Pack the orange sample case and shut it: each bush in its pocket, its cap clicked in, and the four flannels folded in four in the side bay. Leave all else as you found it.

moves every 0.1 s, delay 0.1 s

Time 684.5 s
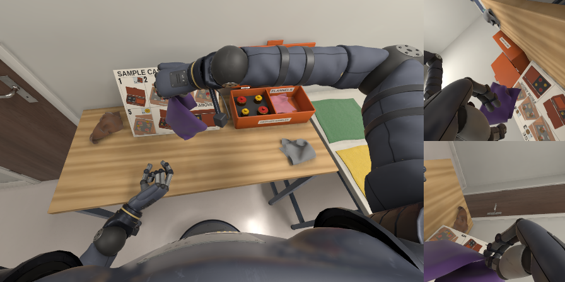C558 R472582344471573562405485473000t515539625i525549625m506549626r490543556l478542551e588551322 L457626304487500599401500487028t515475624i524432625m506432625r490460566l479461560e413606181 E492558

hold
hold
hold
hold
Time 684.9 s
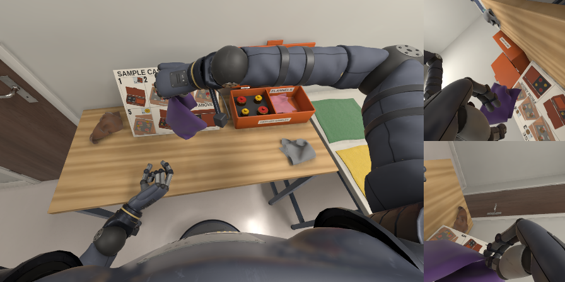C558 R472582344471573562405485473000t515539625i525549625m506549626r490543556l478542551e588551322 L457626304487500599401500487028t515475624i524432625m506432625r490460566l479461560e413606181 E492558

hold
hold
R500500500
hold
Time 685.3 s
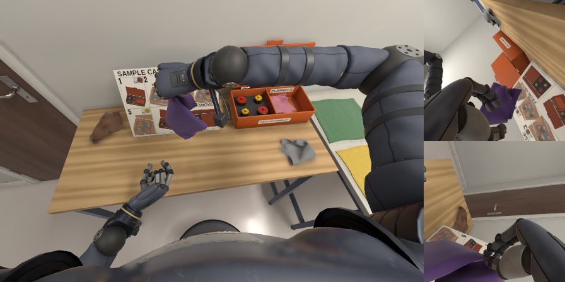C558 R472582344471573562405485473000t515539625i525549625m506549626r490543556l478542551e588551323 L457626304487500599401500487028t515475624i524432625m506432625r490460566l479461560e412606181 E492558

hold
hold
hold
hold
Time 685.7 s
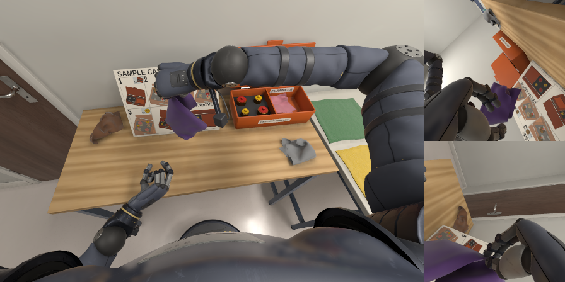C558 R472582344471573562405485473000t515539625i525549625m506549626r490543556l478542551e588551323 L457626304487500599401500487028t515475624i524432625m506432625r490460566l479461560e413606181 E492558

hold
hold
hold
hold
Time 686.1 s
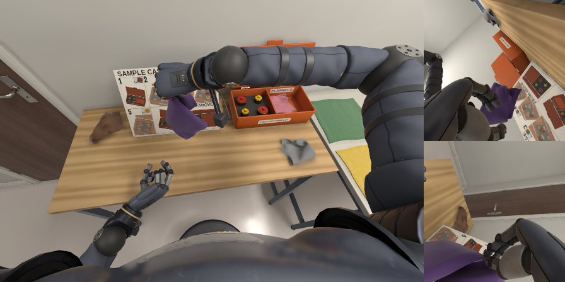C558 R472582344471573562405485473000t515539625i525549625m506549626r490543556l478542551e588551322 L457626304487500599401500487028t515475624i524432625m506432625r490460566l479461560e413606181 E492558

hold
hold
hold
hold
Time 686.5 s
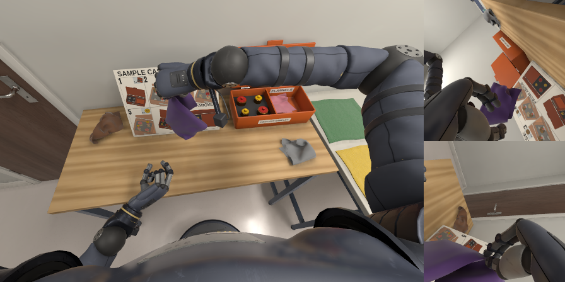C558 R472582344471573562405485473000t515539625i525549625m506549626r490543556l478542551e588551323 L457626304487500599401500487028t515475624i524432625m506432625r490460566l479461560e413606181 E492558

hold
hold
Le507502497
Le512503496
Le513503495
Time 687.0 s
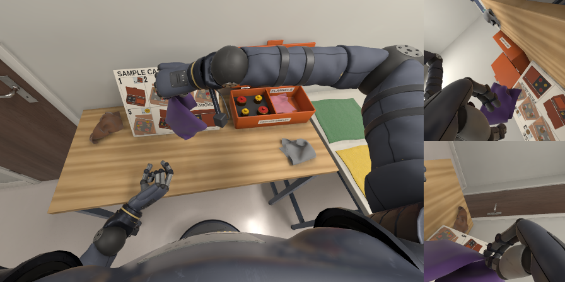C558 R472582344471573562405485473000t515539625i525549625m506549626r490543556l478542551e588551322 L457625304487500599401500487028t515475624i524432625m506432625r490460566l479461560e415606180 E492558

Lt500502500i500498500m500497500e513502496
R499502500499503501500 L502500501499499500500t500506500i500494500m500494500
R498504501498507501500 L505500501496498499500
R496506501497511501500 L507499502494496498500
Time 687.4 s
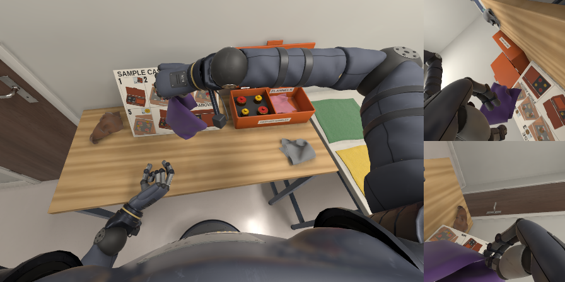C558 R471583344473573562404483478000t515539625i525549625m506549626r490543556l478542551e587553323 L457626305485502599401500485037t515479624i524427625m506427625r490460566l479461560e417607180 E492558

R494508502496514501500 L509499503493495497500
R494508502496515502500 L510500503492495497500
R495508503496516502500 L510500502492496497500
R495508502496516502500 L510500502491496497500
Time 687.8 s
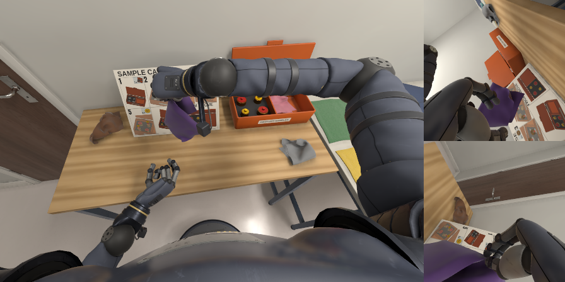C558 R470587345485577562402480500000t515539625i525549625m506549626r490543556l478542551e580559325 L461626306479514597402502478040t515481624i524426625m506426625r490460566l479461560e408608186 E492558

R495508502496516502500 L510499502491495497500
R495508503496516502500e480506504 L510500503492495497500
R495508503495516501500e479505504 L510500503492495497500
R495507502496516501500 L510499503491496497500
